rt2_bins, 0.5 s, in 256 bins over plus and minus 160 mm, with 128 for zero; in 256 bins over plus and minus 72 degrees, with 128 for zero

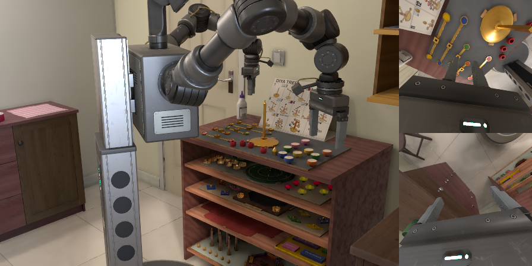R 382 -495 271, 0 0 -100, 0 100 0, 110. L 565 386 214, 0 0 -100, -65 -76 0, 31. Base. Camera -263 -1435 619, 29 91 -29, 95 -30 -2

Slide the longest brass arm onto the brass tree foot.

0 128 128 128 128 128 128 0 132 139 107 117 117 99 183 128 128 128
